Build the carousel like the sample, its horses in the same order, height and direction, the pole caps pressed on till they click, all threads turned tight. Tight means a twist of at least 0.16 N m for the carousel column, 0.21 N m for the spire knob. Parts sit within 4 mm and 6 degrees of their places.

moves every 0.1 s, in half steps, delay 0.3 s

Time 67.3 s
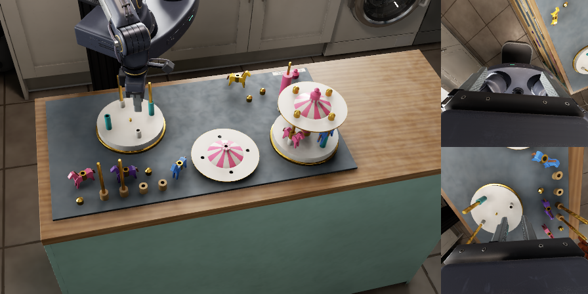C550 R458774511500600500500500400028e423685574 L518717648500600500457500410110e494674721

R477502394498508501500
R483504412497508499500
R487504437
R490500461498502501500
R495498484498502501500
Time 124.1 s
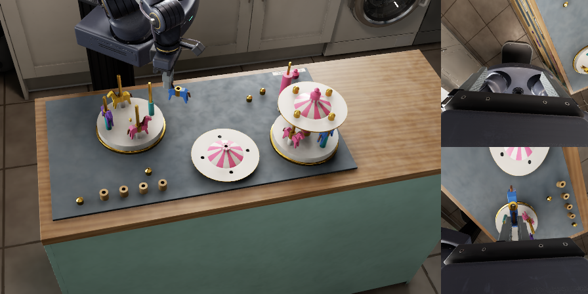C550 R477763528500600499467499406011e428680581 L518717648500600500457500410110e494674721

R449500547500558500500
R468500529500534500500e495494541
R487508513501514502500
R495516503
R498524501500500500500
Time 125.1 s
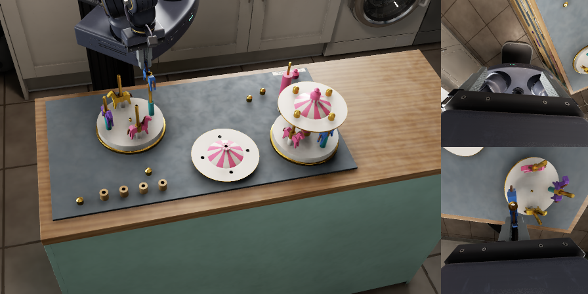C550 R460767547499600500411499454011e419674604 L518717648500600500457500410110e494674721

R499500503
R499502503
R499504503
R498506501
R498506501
R498506501
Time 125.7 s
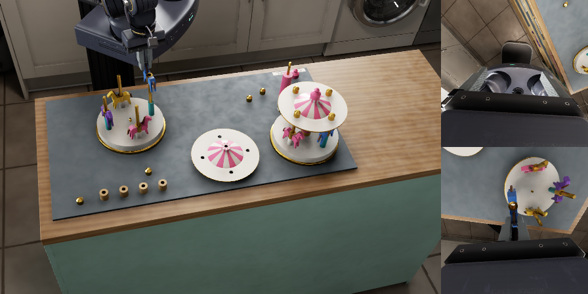C550 R461767547500600500411499454011e419675604 L518717648500600500457500410110e494674721

R498506504
R498508504
R498508501
R500506500
R498506501
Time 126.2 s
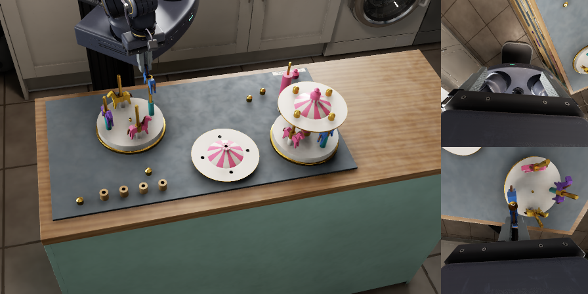C550 R460770547500600500411499453011e419675603 L518717648500600500457500410110e494674721

hold
hold
hold
R499510503
R501522502
R501534502
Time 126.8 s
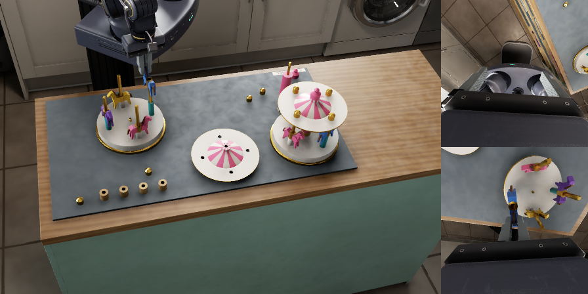C550 R460771547500600500411499453011e420675602 L518717648500600500457500410110e494674721

R499542503
R498542501
R498538501
R499534503
R499532503
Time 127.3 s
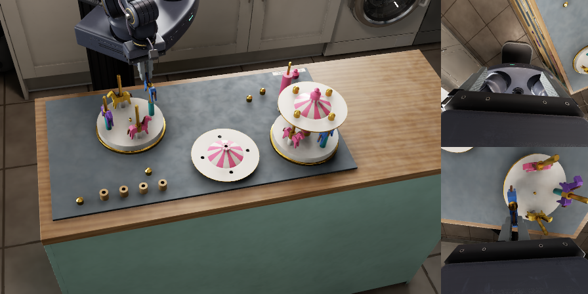C550 R461779547499600500411499453011e421675598 L518717648500600500457500410110e494674721

R498524501
R498516501501500497515
R499508503
R499502503
hold
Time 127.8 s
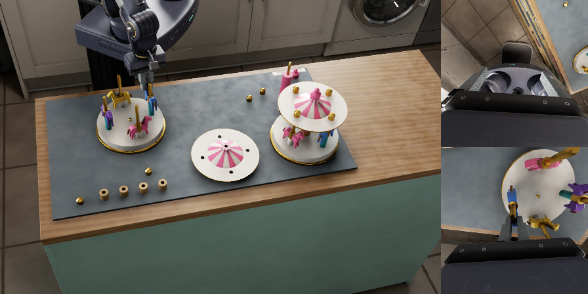C550 R461788547499600500411499453011e423677591 L518717648500600500457500410110e494674721

hold
hold
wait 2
R498484501
R498464501
R499440503
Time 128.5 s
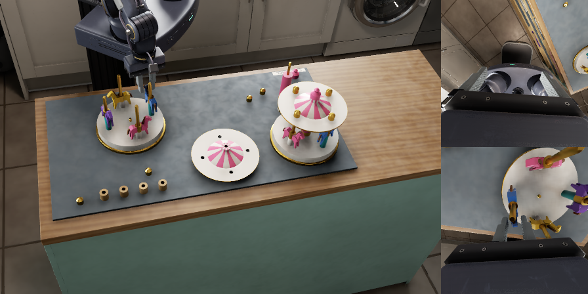C550 R461789547501600500411501453026e423677590 L518717648500600500457500410110e494674721

R503428505498500501524
R517440513498494501500
R538460524500484500500
R565480538503472501500
R590494548500462500500
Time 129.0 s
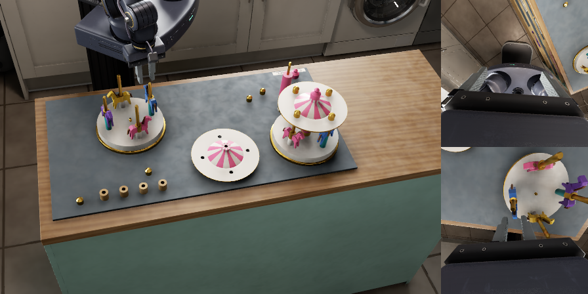C550 R461778547500600500411500454026e421675598 L518717648500600500457500410110e494674721

R604500551500456500500
R611500552500454500500
R616500548500454500500
R618498543502454499500
R616498537502452499500
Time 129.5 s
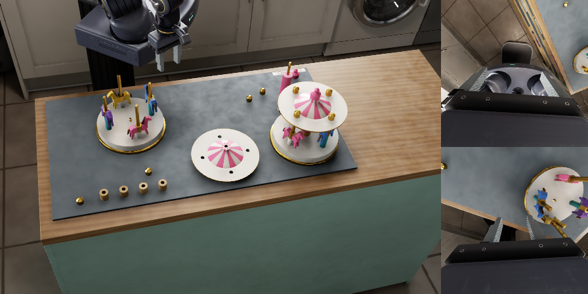C550 R480773557500600500428500431050e422676593 L518717648500600500457500410110e494674721

R618500531499452498500e585540429
R617500527499454498500
R617498522502454499500
R621498517502452499500
R619500511499454498500
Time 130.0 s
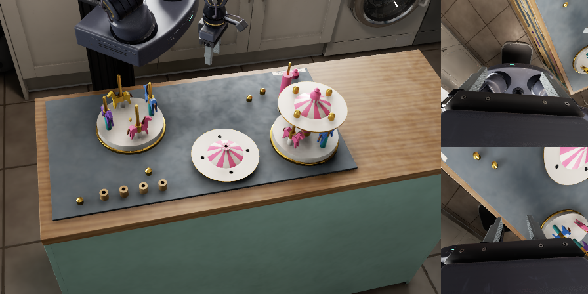C550 R513773568499600500465499406050e441684573 L519717648500600500457500410110e494674721

R624500506499454498500
R620498501499454498500
R613498497499458498500
R601498492499462498500
R573498493499472498500
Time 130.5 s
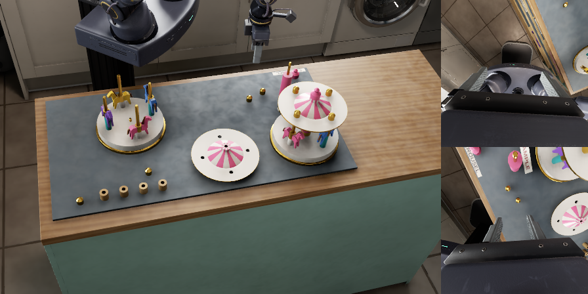C550 R546773571499600500509500400050e470699565 L519717648500600500457500410110e494674721

R544498494499484498500
R518498496499492498500
hold
hold
hold
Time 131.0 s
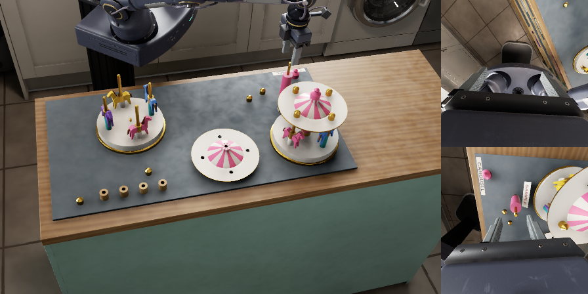C550 R570773570499600500538500408050e492713570 L519717648500600500457500410110e494674721

hold
hold
R497498499
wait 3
R497510502
R497522502e500512488
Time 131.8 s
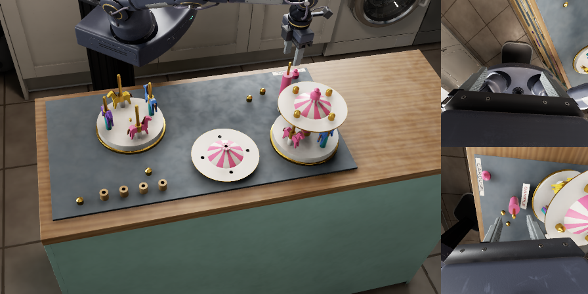C550 R571773570500600500540500408050e492714570 L519717648500600500457500410110e494674721

R496534500
R498544501
R498548501
R498546501
R497546502
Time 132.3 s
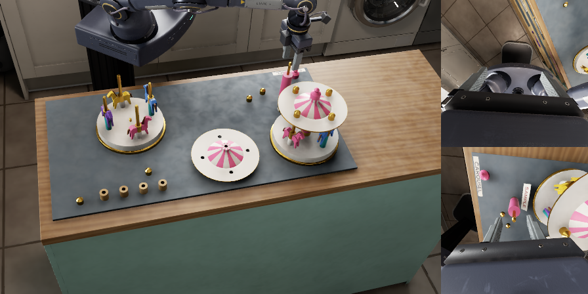C550 R570779570500600500540500408050e492715568 L519717648500600500457500410110e494674721

R498542501
R498532501
R498522501
hold
R498502501
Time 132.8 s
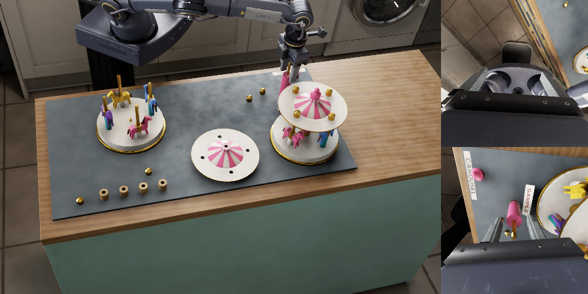C550 R571792570500600500540500408050e493719566 L519717648500600500457500410110e494674721

hold
R498498501500500500460
R498498501500500500460
R498498501500500500460
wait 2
R497498502499500498464
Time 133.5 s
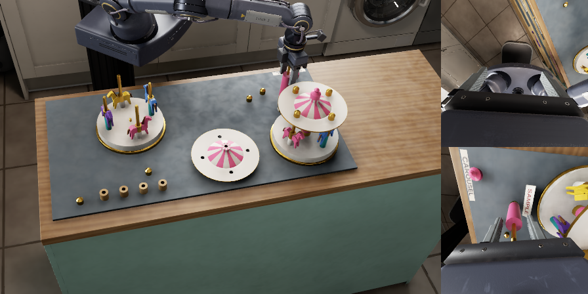C550 R571794570500600500540500408050e494720566 L519717648500600500457500410110e494674721

hold
R498498501
hold
hold
hold
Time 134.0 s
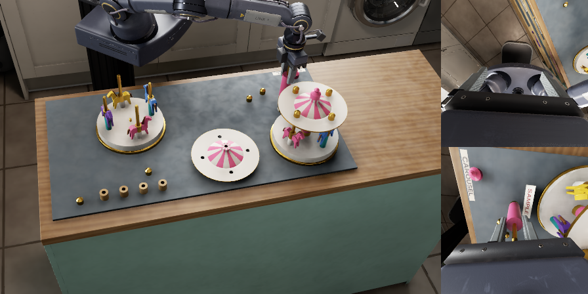C550 R570794570500600500540499408031e493720566 L519717648500600500457500410110e494674721

hold
R498478501
R498456501
R493440497
R485434488500496500500
R465446465500488500500e468480482
R441460442500480500500e447480462
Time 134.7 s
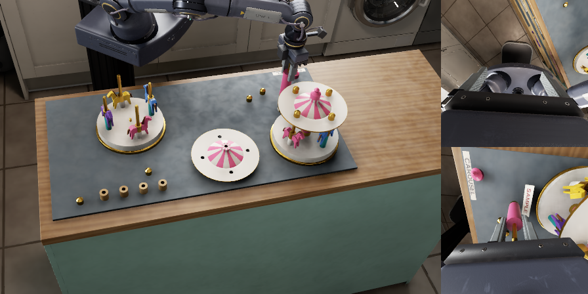C550 R571790570500600500540500408031e493718567 L519717648500600500457500410110e494674721

R418468424501474502500
R405468417500468500500
R396466418500466500500
R393466425500466500500
R391468433501464502500
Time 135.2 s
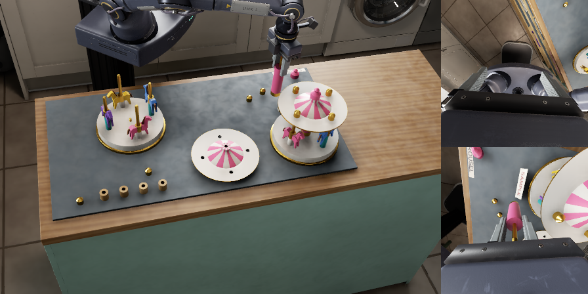C550 R559777558500600500552500415031e480711561 L519717648500600500457500410110e494674721

R393470444500466500500
R388470451500466500500e405470502
R385470458498466501500e406470511
R383478466498466501500
R380484473500466500500
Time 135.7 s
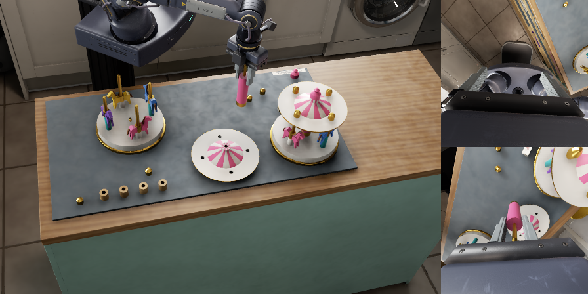C550 R530768538501600500577499436031e453701555 L518717648500600500457500410110e494674721

R381492481501466502500
R378496488501464502500
R376498496500464500500
R368498503500466500500
R369496512498466501500
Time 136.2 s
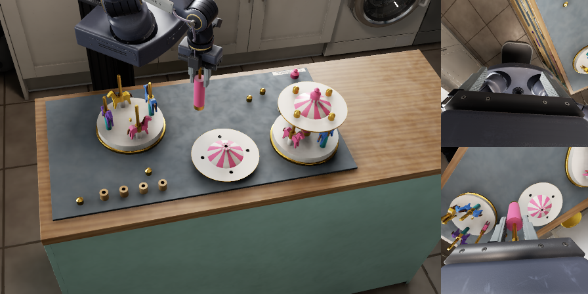C550 R497764528501600500593499464031e428691564 L518717648500600500457500410110e494674721

R368498518498466501500
R387504522501470502500
R409516520501476502500
R440542513500484500500
R467562508500490500500
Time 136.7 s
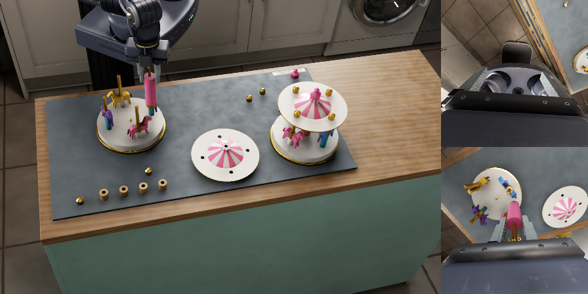C550 R462764529501600500600499495031e424676592 L518717648500600500457500410110e494674721

R489558505
R497540502
R501520502
hold
R499498503
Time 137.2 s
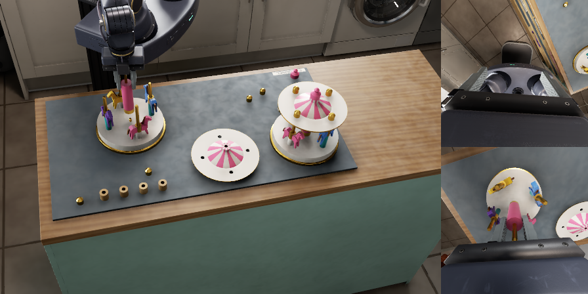C550 R448775532501600500600499509031e426675595 L518717648500600500457500410110e494674721

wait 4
R499498503
hold
hold
R499500503
R499502503
R499504503
R499506503
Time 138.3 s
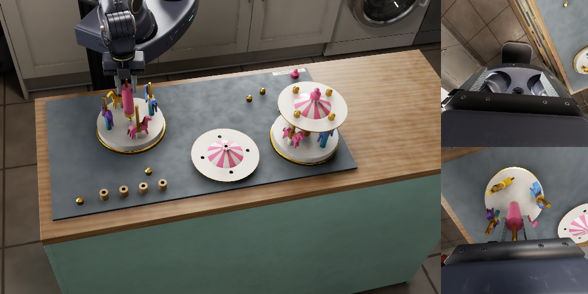C550 R448778532501600500600499509031e425676593 L518717648500600500457500410110e494674721

R499506503
R499506503
R499508503
R498508501
R498506501
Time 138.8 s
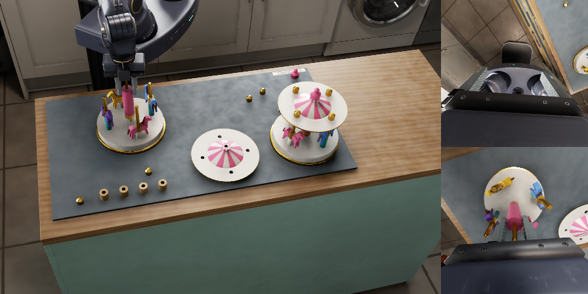C550 R448780533501600500600499509031e424676592 L518717648500600500457500410110e494674721

R499508503
R499508503
R499506503
R499506503
R499508503
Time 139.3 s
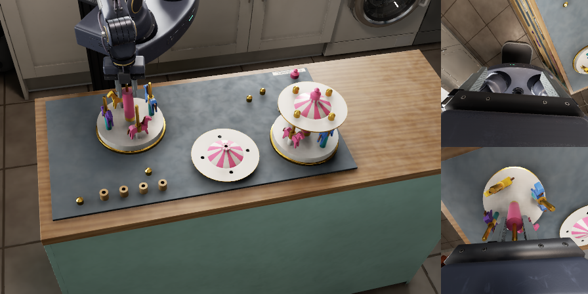C550 R448783533501600500600499509031e424677590 L518717648500600500457500410110e494674721

hold
R499498503
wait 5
R499498503500524500500
R498498504500552500500
R498498504500582500500
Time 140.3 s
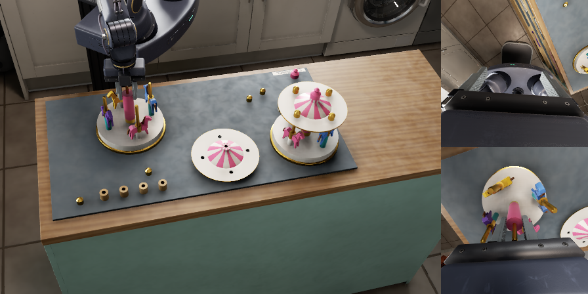C550 R448785532501600500600499509031e423678589 L518717648500600500457500410110e494674721

R498498504500604500500
R498498504500614500500
R498498504500614500500
R498498504501616502500
R499498505501616502500
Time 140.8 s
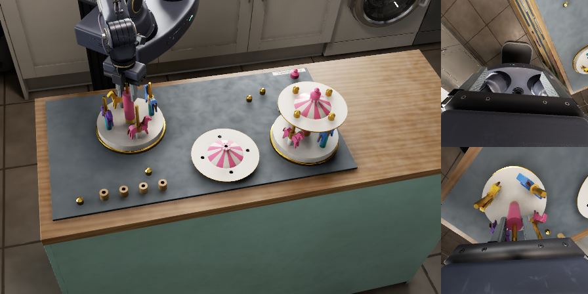C550 R448785532501600500588499452031e423677589 L518717648500600500457500410110e494674721

R499498505501618502500
R499498505500614500500
R499498505500616500500
R499498505501614502500
R499498505501614502500
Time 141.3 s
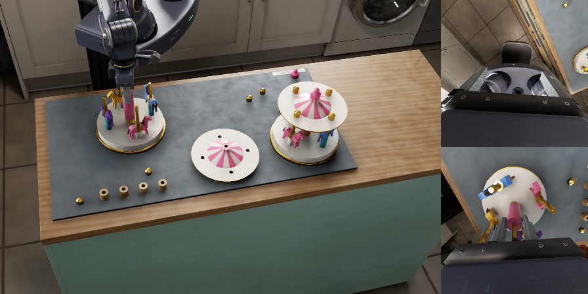C550 R448785533500600499499499400031e423677589 L518717648500600500457500410110e494674721

R500498504500618500500
R500498504500618500500
R500498504500618500500
R500498504500616500500
R500498504500614500500
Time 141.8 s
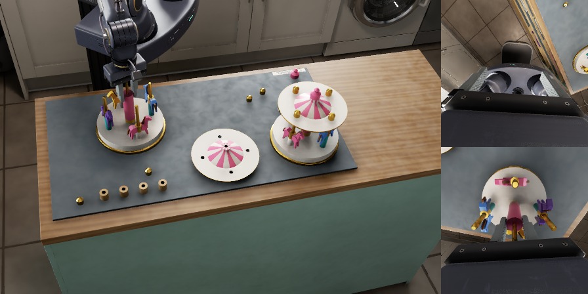C550 R448785533499600500411499454031e423677589 L518717648500600500457500410110e494674721

R500498504500616500500
R502498503500614500500
R502498503500616500500
R499498503500614500500
R499498503500618500500
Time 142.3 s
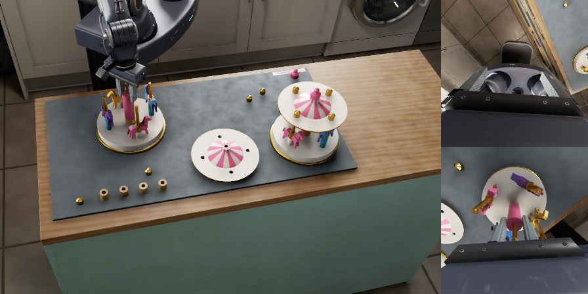C550 R448785533500600500419500558031e423678589 L518717648500600500457500410110e494674721

R499498503500618500500
R499498503500614500500
R499498503500614500500
R499498503500592500500
R499498503500566500511
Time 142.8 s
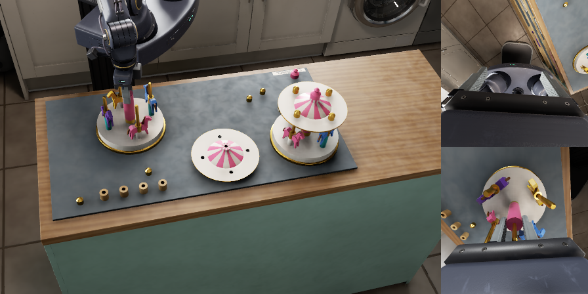C550 R448785533500600500514500599031e423678589 L518717648500600500457500410110e494674721

R499498503500536500500
R499498503500512500500
hold
hold
hold
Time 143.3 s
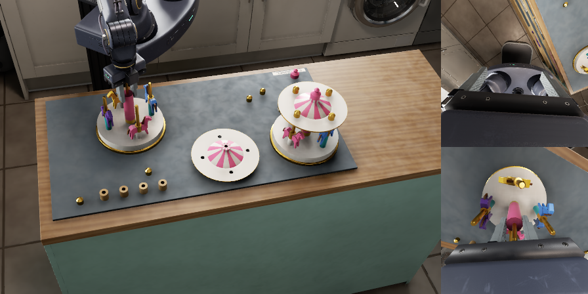C550 R448785532500600500577500564031e423678589 L518717648500600500457500410110e494674721

R498498501500476500500
R498498501500448500500
R499500503500418500500
R499500503500394500500
R499498503499384498500
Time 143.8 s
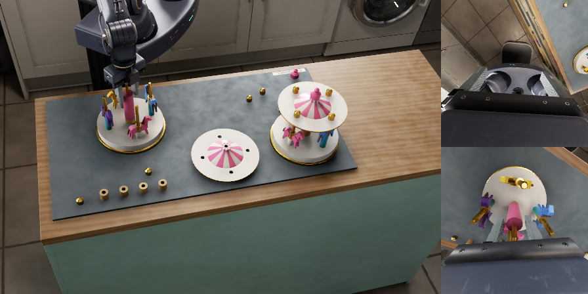C550 R448785532500600500569499572042e423678589 L518717648500600500457500410110e494674721

R499498503499382498500
R499498503500382500500
R498498501500382500500
R498498501500382500500
R499498503499384498500
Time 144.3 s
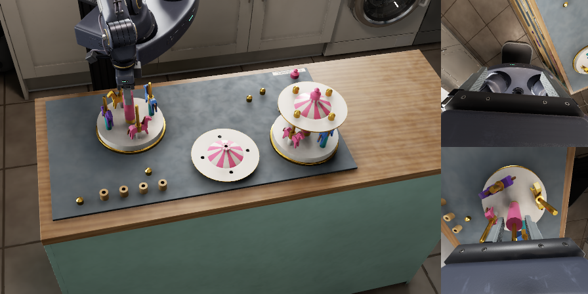C550 R448785533500600500476500597042e423677589 L518717648500600500457500410110e494674721

R499498503499384498500
R499498503500382500500
R499500503500382500500
R498500501500384500500
R497498502500384500500
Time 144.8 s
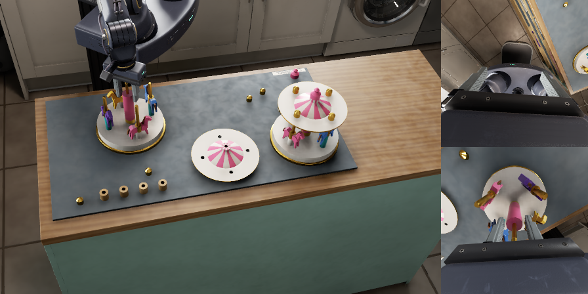C550 R448785533501600500402500522042e423677589 L518717648500600500457500410110e494674721

R499498503500384500500
R499498503500386500500
R499498503500382500500
R499498503499384498500
R498498501499384498500
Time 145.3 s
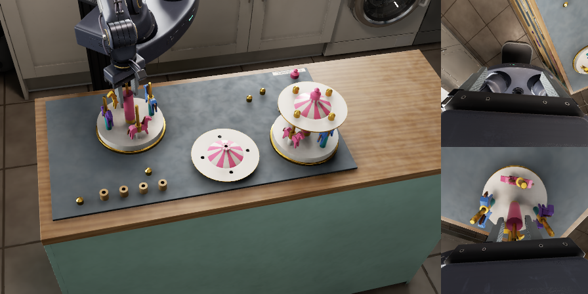C550 R448785533500600501436501423042e423678588 L518717648500600500457500410110e494674721

R498498501500382500500
R499498503498382501500
R499498503500384500500
R499498503500384500500
R498500501500384500500
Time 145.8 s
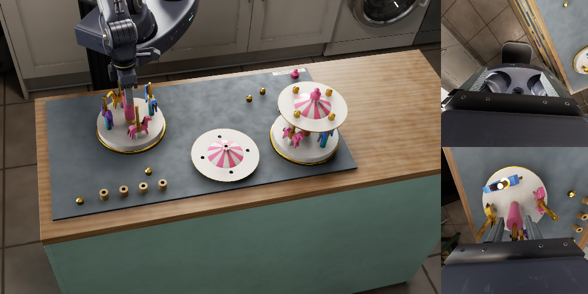C550 R448785533500600501540501408042e424678589 L518717648500600500457500410110e494674721

R498500501500388500500
R499498503499408498500
R499498503499432498460
R499498503500464500460
R498498501500488500460
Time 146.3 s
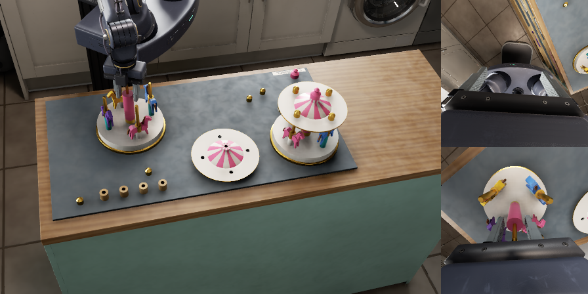C550 R448785533499600500599501490042e424678589 L518717648500600500457500410110e494674721

R498498501
R499498503500500500462
hold
R499498503500504500500
R499498503500526500500
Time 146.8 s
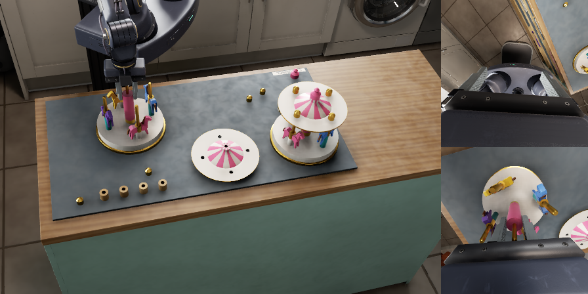C550 R448785533500600500599500513031e424677589 L518717648500600500457500410110e494674721

R499498503500552500500
R499500503500582500500
R499500503500604500500
R499500503500614500500
R499500503500616500500
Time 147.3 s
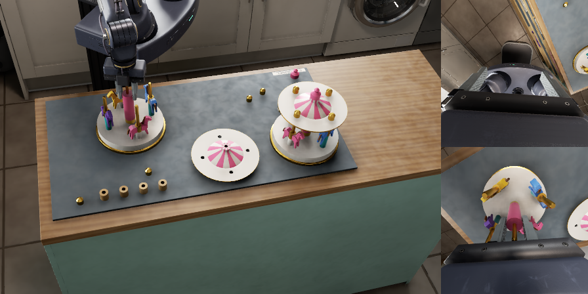C550 R448785533500600500599500486031e424677589 L518717648500600500457500410110e494674721

R498500504500618500500
R498500504500616500500
R498500504500616500500
R498500504500616500500
R498500504500616500500
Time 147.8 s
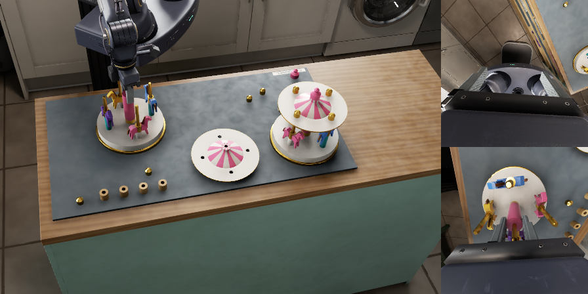C550 R448785533500600500534500406031e424677589 L518717648500600500457500410110e494674721

R498500504500616500500
R498500504500618500500
R498500504500616500500
R498500504500614500500
R498500504500616500500
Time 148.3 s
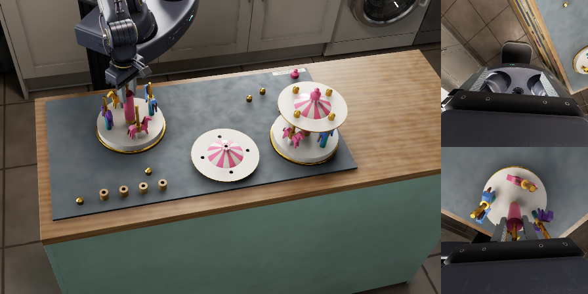C550 R448785532500600500431500427031e424677589 L518717648500600500457500410110e494674721

R498500504500616500500
R499500503500618500500
R499500503500618500500
R499500503500620500500
R499500503500618500500
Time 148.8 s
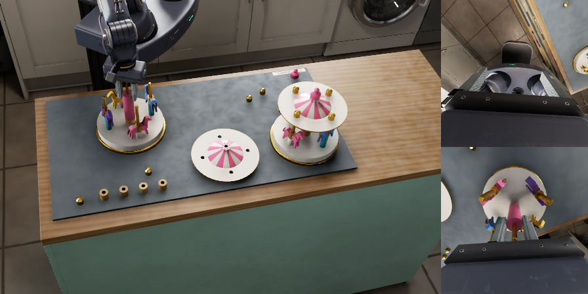C550 R448785532500600500404500527031e424677589 L518717648500600500457500410110e494674721

R499500503500618500500
R499500503500618500500
R499500503500618500500
R499500503500614500500
R499500503500614500500
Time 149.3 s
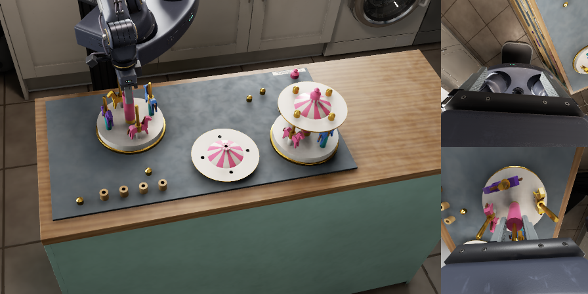C550 R448785532500600500482500598031e424677589 L518717648500600500457500410110e494674721

R499500503500592500500
R499500503500568500511
R499500503500534500500
R499500503500512500500
hold
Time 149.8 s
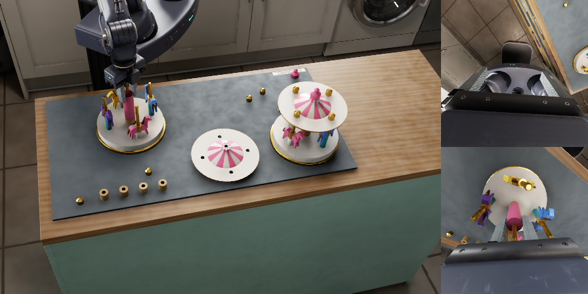C550 R448785533500600500571500571031e424677589 L518717648500600500457500410110e494674721

R498498501
hold
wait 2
R499498503500476500500
R499498503500448500500
R499498503500418500500
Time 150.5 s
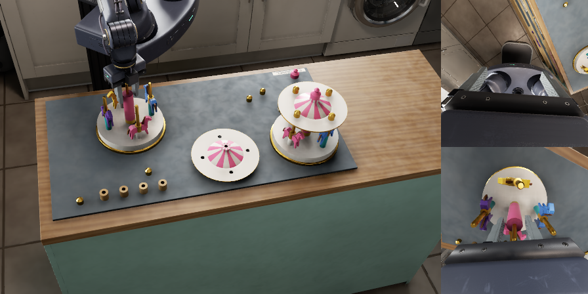C550 R448785533500600500577500563042e424677589 L518717648500600500457500410110e494674721

R498498501500396500500
R498498501499386498500
R499498503499384498500
R499498503500384500500
R499500503500382500500
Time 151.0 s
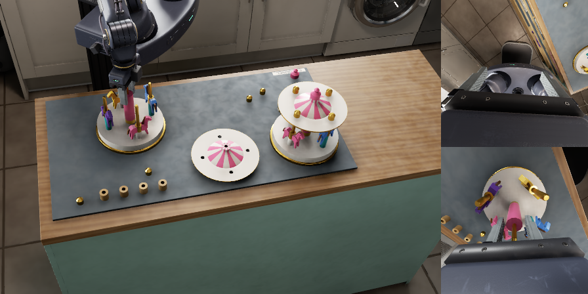C550 R448785533500600500520500598042e424677589 L518717648500600500457500410110e494674721

R499500503500384500500
R499498503500380500500
R499498503500382500500
R501498502500386500500
R500498500500384500500
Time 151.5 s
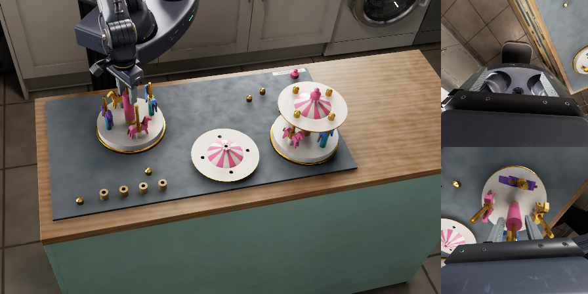C550 R448785533500600500421500561042e424677589 L518717648500600500457500410110e494674721

R498498501500382500500
R499500503500382500500
R499498503500384500500
R499498503500384500500
R498498501500384500500
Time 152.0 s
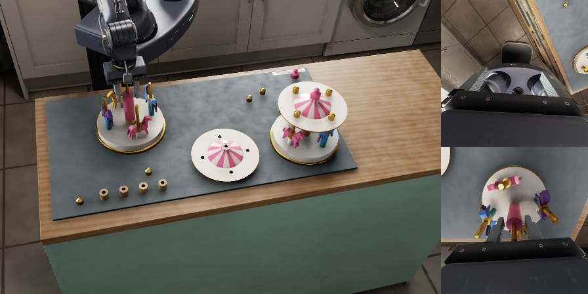C550 R448785533500600501409500458042e424677589 L518717648500600500457500410110e494674721

R498498501500384500500
R498498501500384500500
R498498504499382498500
R498500504499382498500
R499500503500382500500
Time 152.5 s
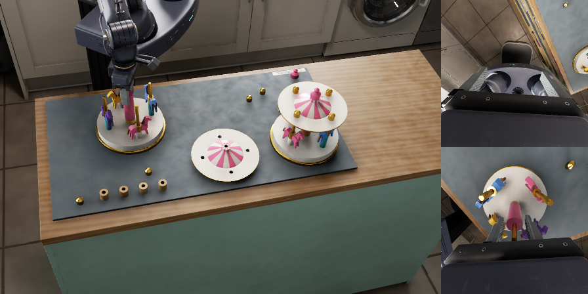C550 R448785533499600501496501400042e424678588 L518717648500600500457500410110e494674721

R500498500500382500500
R498498501500384500500
R499498503500388500500
R499498503500406500500
R499498503499432498460
